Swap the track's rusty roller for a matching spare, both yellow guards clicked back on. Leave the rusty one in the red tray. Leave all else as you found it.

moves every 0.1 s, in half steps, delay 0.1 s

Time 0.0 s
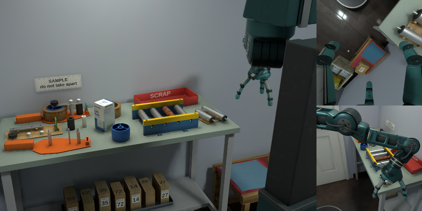C523 R612652639500600500451500587148t500416653i573542653m427542653e593574592

hold
R500494500
R500480500e500480500
R500464500e500462500
R500450500e500452500
R500450497e500452500
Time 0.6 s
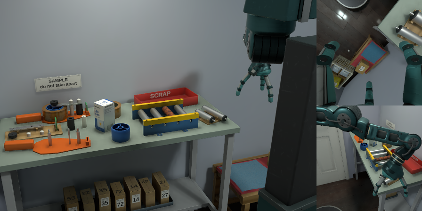C523 R612647639500600500451500587148t500416653i573542653m427542653e593570592

R499454498e500454500
R499468498e499468498
hold
hold
hold
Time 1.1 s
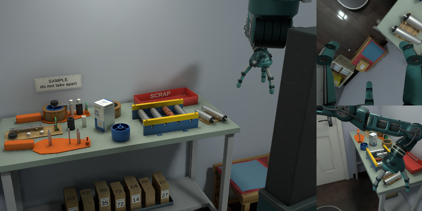C523 R612638639500600500451500587148t500416653i573542653m427542653e593560592

hold
hold
R500498500
R492500506501496502500
R470502520504484505500
R439504538509468508500
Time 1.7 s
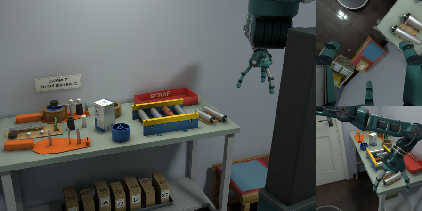C523 R612638639499600500450500587148t500416653i573542653m427542653e593561592

R410504550511454512500e450530500
R391502552512446513500e441544494
R388500544513446510500e440550493
R397496533512450509500
R420498520508460507500
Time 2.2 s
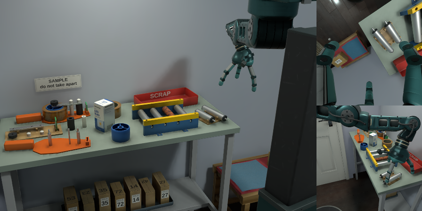C523 R589639651489599507421487560148t500416653i573542653m427542653e580570592

R453498510505474504500
R482498503
R497500500501498502500
hold
hold
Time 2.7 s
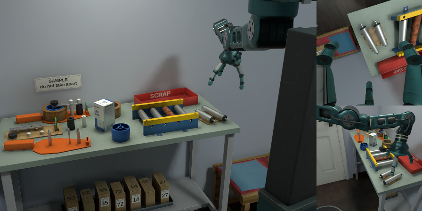C523 R577638653484598508411482542148t500416653i573542653m427542653e574576590

R486500495497494500500t500503500i498499500m502499500
R466500488496486498500t500508500i493496500m507496500
R436500481498472497500t500512500i490494500m510494500
R412502473499460496500t500510500i490494500m510494500
R409500468505458496500t500508500i491495500m509495500
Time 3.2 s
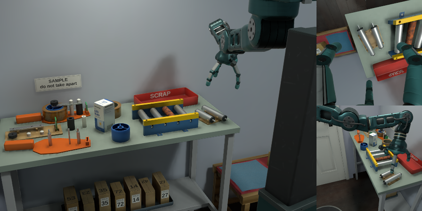C523 R570638651484599505407484533136t500423653i566538653m434538653e570580588

R418498467513460498500t500505500i491495500m509495500
R425498464519464498500t500505500i491495500m509495500
R424500452523462500500t500506500i491495500m509495500
R419500436527462502500t500507500i491495500m509495500
R412500423527458502500t500508500i490494500m510494500
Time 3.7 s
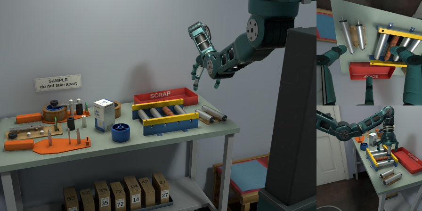C523 R548638642484598511401485495108t500434653i553530653m447530653e558601575

R406498418522452499500t500508500i490494500m510494500
R405498414512448496500t500508500i490494500m510494500
R407500412504446492500t500508500i490494500m510494500
R410500410499444488500t500508500i489494500m511494500
R416500405498444487500t500510500i489494500m511494500
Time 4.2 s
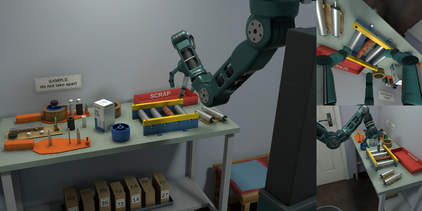C523 R527638622479596519411490456081t500445653i540523653m460523653e550617554

R424500399497444490500t500512500i490494500m510494500
R429500393497444490500t500512500i495497500m505497500
R434500389497442490500t500513500i496498500m504498500
R442500386500442490500t500504499i496498499m504498499
R451500384501440492500t500511496i484491493m516491493
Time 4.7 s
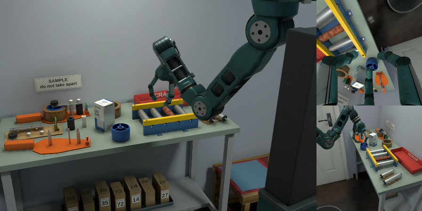C523 R504638592484598507448498415049t500463653i527515653m473516653e543622539

R460502380500440493500t500504500i499500500m501500500
R467504377498440491500t500507499i494496498m506496498
R475506374500438490500t500513496i488493494m512493494
R483508375501438492500t500500501i505503502m495503502
R493510375500438493500i509505503
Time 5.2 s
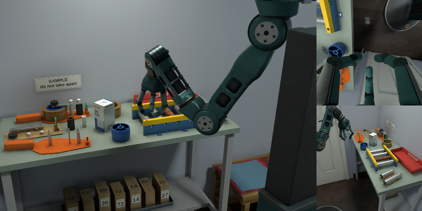C523 R494639560491600501501502400026t500475650i516510649m483510649e544628523

R504512372500436493500
R513516375500436493500
R521524382500436493500m498501500
R526530395501440494500
R526530415500452497500
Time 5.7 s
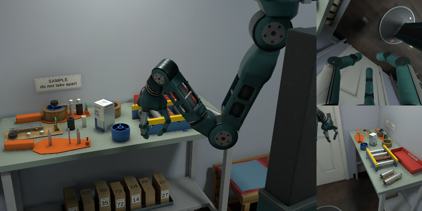C523 R496643527498600500556501417041t500471653i525514652m475514653e554633510

R520526443499468498500
R512520469499480498500
R504510489
R499502498
hold
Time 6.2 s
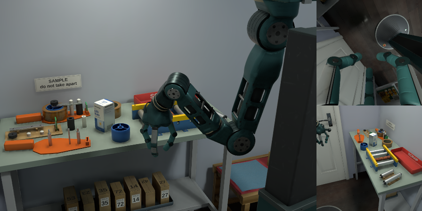C523 R501649514500600501577501436041t500471653i525514652m475514652e564635507

hold
B502500497
B510500488
B522499473
R498502507 B534499458
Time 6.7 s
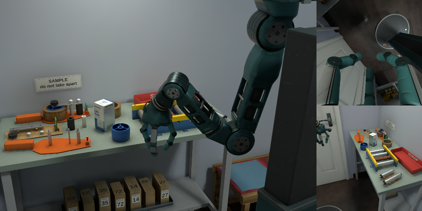C523 R501649514500600500576500435041t500471653i525514652m475514652e563635508

B544498445
R497502512 B552497436
B557496428
B560496426
B561496426
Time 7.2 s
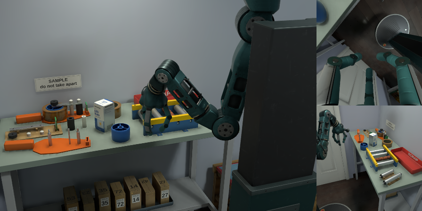C523 R497649555500600500561500421041t500471653i525514652m475514652e558635535

B558496429
B553497435
B545497445
B536498457
B524499470
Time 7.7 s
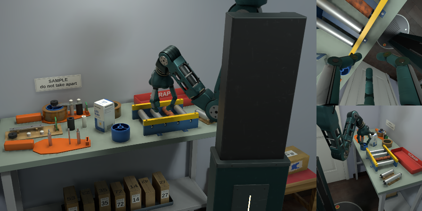C523 R505649603500600500539500408041t500471653i525514652m475514652e558635568

B512499486
R498498491
hold
R498500494
hold
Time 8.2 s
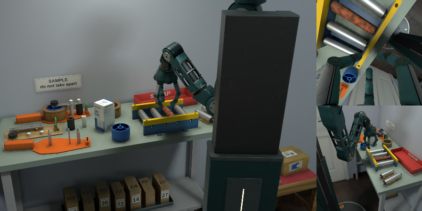C523 R509649612500600500534500406041t500471653i525514652m475514652e560635575

hold
hold
hold
hold
R496510495 B500500500
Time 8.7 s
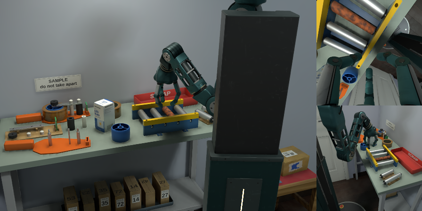C523 R509649613500600500534500406041t500471653i525514652m475514652e560635575

R493522498
R490540497
R488554494
R491558494
R495552496
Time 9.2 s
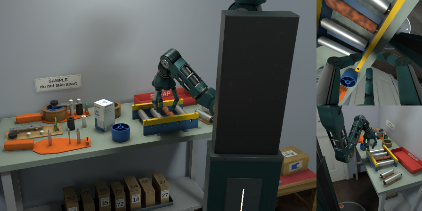C523 R507657612500600500534500406041t500471653i525514652m475514652e563636573

R496542498
R499534498
R500522500
R501512502
R500506500
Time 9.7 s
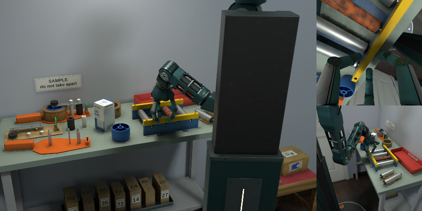C523 R506667611500600500534500406041t500471653i525514652m475514652e568636571

hold
hold
hold
Rt500513501i491495501m509495501
hold
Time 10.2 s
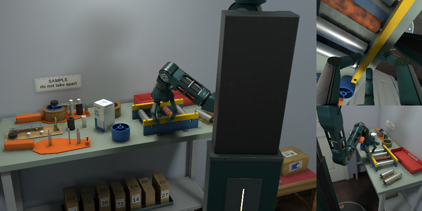C523 R506668611500600500534500406041t500471653i525514652m475514652e568636571

Rt500514500i490494500m510494500
Rt500517497i492495499m508495499
Rt500518496i493496499m508496499
R502500499t500520494i489494497m512493496
Rt500524490i486492495m514492495
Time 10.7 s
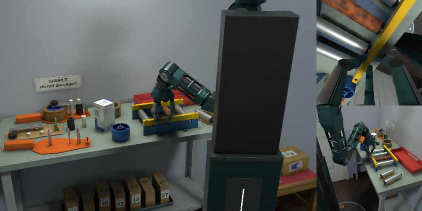C523 R506667611499600501534501406021t500483656i517510655m483510655e568636571

Rt500529484
Rt500532480
Ri488492494m512492494
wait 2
R502498496
R502494496
R502484496
R502474496
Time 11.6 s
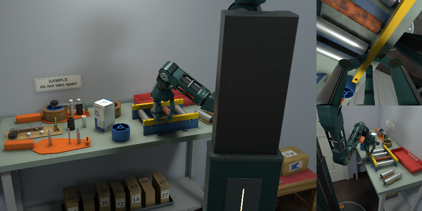C523 R506667611500600500534500406019t500484656i516509655m483510655e568636571

R500466497
R497466500500504500500
R478466504498516501500
R459472506498530501500
R440488507500544503500
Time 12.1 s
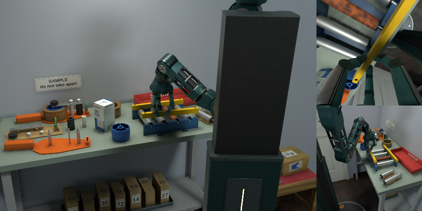C523 R503659611499600500527500404019t500484656i517510655m483510655e563635573

R430502507498552504500
R445512506498546504500
R465514504500532503500
R484510502500518503500
hold
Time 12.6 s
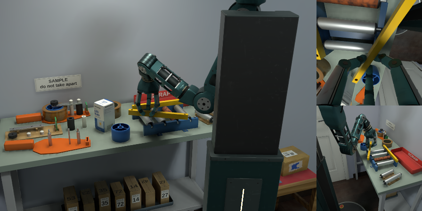C523 R490660613496600500490499400019t500484656i517510655m483510655e547632577

R501500502500500500500
hold
hold
R500508500497500500500
R501516502494498499500
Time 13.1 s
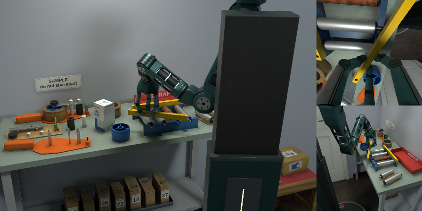C523 R490660613496600500489499401019t500484656i517510655m483510655e547632577

R502524503493498500500
R502526503494498499500
R501522502
R500512500
hold
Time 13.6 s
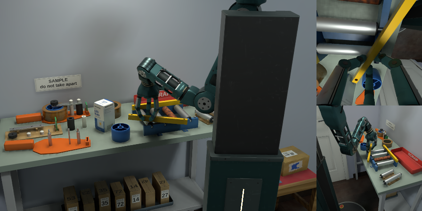C523 R490666613496600495491495401019t500484656i517510655m483510655e548632578

hold
hold
hold
hold
Rt500505498i493496497m507496497
Rt500499500i499500500m501500500
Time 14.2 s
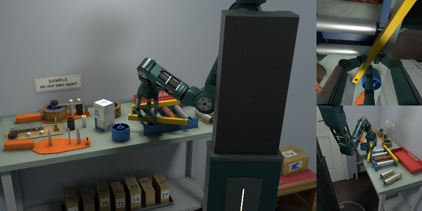C523 R490666613496600495490495401019t500484655i517510655m483510655e548632578

Ri501501500m499501500
R500502500t500500499i502501500m498501500
Rt500500499i502501500m497501500
R500500500t500499499i503502500m497502500
R500494500t500494498i506504499m494504499
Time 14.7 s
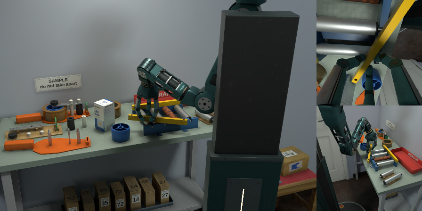C523 R490666613496600495490495401024t500481656i518510655m482510655e548632578

R501486502t500489496i510506497m491505497
R502472509500498500500t500489497
R500462520500494500500t500494499i504502499m497502499
R501460544503486500500t500499500
R502466573504476499500i499499500
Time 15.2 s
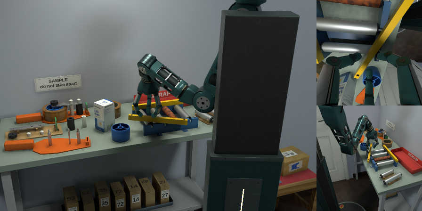C523 R490661615496600495492495400045t500469652i527515652m474515652e547631579

R504478602506468498500t500501500
R503490618506462498500t500501500
R504506615506462498500
R504518602506466498500
R504530572503474498500
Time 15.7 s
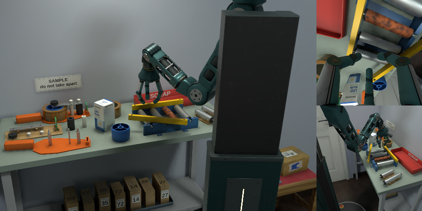C523 R491657640499600498521499402043t500471652i526515653m474515653e544628590

R502538543502482499500
R500540517
R501536504
R500526500
R500518500
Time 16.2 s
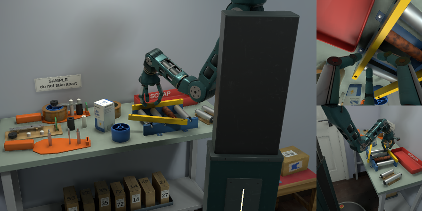C523 R491666651500600499534499406043t500471652i526515653m474515653e545627594

hold
hold
hold
Rt500512502i491495501m510494500
hold
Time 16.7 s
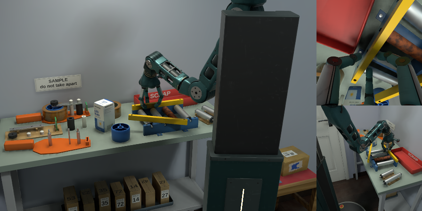C523 R491668651500600500534500406042t500471652i526515653m475515653e545628593

Rt500514501i490494501m510494500
Rt500518496i491495499m508496499
Rt500520494
R502502496t500523492i493496498m508495498
Rt500526489i492495497m512493496
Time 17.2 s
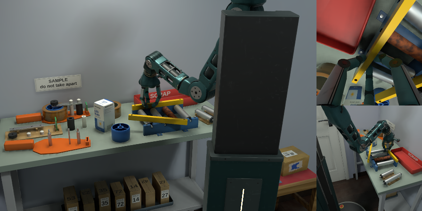C523 R491668652500600500534500406020t500483656i517510654m483510654e545628593

Rt500529484m515491494
Rt500532480
Rm514492493
Rt500532479
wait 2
R502498493
R502492493
R502482493500500500500
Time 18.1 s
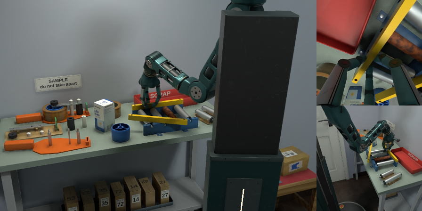C523 R491668652500600500534500406019t500484655i516509655m484509655e545628593

R502472493
R502462493
R497462492500496500500t500513495
R479466486500488500500t500521490
R462472473498478501500t500526487
